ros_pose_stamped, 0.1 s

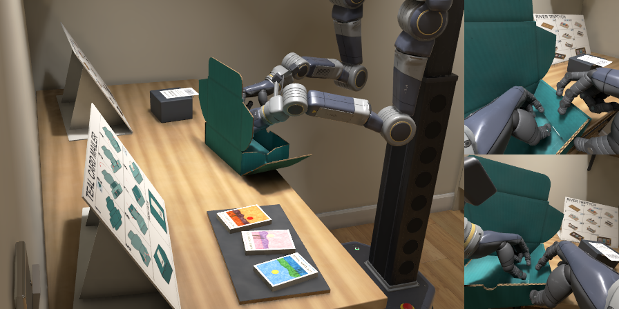R 460 -31 910, 36 42 -83, 93 -21 29, 54, tips 11 7 123, 21 57 126, 13 94 121, -10 40 65, -21 39 58. L 493 6 878, -2 -57 -82, -99 13 -7, 14, tips 16 -27 124, 15 -68 125, 7 -43 74, -10 -40 66, -22 -39 59. Base. Camera 970 1481 1544, -27 -86 -43, -96 28 3
right_pose: {position: {x: 0.4603, y: -0.0313, z: 0.9100}, orientation: {x: -0.725, y: -0.626, z: -0.286, w: 0.046}}
right_gripper: {position: 0.0536}
right_thumb: {thumb_x: 0.0114, thumb_y: 0.0069, thumb_z: 0.1234}
right_index: {index_x: 0.0211, index_y: 0.0569, index_z: 0.1256}
right_middle: {middle_x: 0.0130, middle_y: 0.0940, middle_z: 0.1215}
right_ring: {ring_x: -0.0097, ring_y: 0.0404, ring_z: 0.0648}
right_little: {little_x: -0.0208, little_y: 0.0394, little_z: 0.0580}
left_pose: {position: {x: 0.4928, y: 0.0063, z: 0.8778}, orientation: {x: 0.620, y: -0.724, z: 0.222, w: 0.204}}
left_gripper: {position: 0.0137}
left_thumb: {thumb_x: 0.0156, thumb_y: -0.0269, thumb_z: 0.1240}
left_index: {index_x: 0.0152, index_y: -0.0676, index_z: 0.1249}
left_middle: {middle_x: 0.0067, middle_y: -0.0435, middle_z: 0.0737}
left_ring: {ring_x: -0.0097, ring_y: -0.0399, ring_z: 0.0659}
left_little: {little_x: -0.0215, little_y: -0.0394, little_z: 0.0590}
base: {forward: 0.0000, left: 0.0000, turn_left: 0.000}

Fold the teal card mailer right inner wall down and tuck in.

right_pose: {position: {x: 0.4570, y: -0.0277, z: 0.8830}, orientation: {x: -0.734, y: -0.627, z: -0.251, w: 0.077}}
right_gripper: {position: 0.0388}
right_thumb: {thumb_x: 0.0122, thumb_y: 0.0078, thumb_z: 0.1242}
right_index: {index_x: 0.0211, index_y: 0.0568, index_z: 0.1256}
right_middle: {middle_x: 0.0072, middle_y: 0.0791, middle_z: 0.1250}
right_ring: {ring_x: -0.0097, ring_y: 0.0404, ring_z: 0.0650}
right_little: {little_x: -0.0205, little_y: 0.0394, little_z: 0.0579}
left_pose: {position: {x: 0.4964, y: -0.0009, z: 0.8701}, orientation: {x: 0.621, y: -0.723, z: 0.221, w: 0.204}}
left_gripper: {position: 0.0136}
left_thumb: {thumb_x: 0.0157, thumb_y: -0.0273, thumb_z: 0.1240}
left_index: {index_x: 0.0152, index_y: -0.0674, index_z: 0.1249}
left_middle: {middle_x: 0.0066, middle_y: -0.0440, middle_z: 0.0733}
left_little: {little_x: -0.0217, little_y: -0.0394, little_z: 0.0584}
base: {forward: 0.0000, left: -0.0001, turn_left: 0.000}
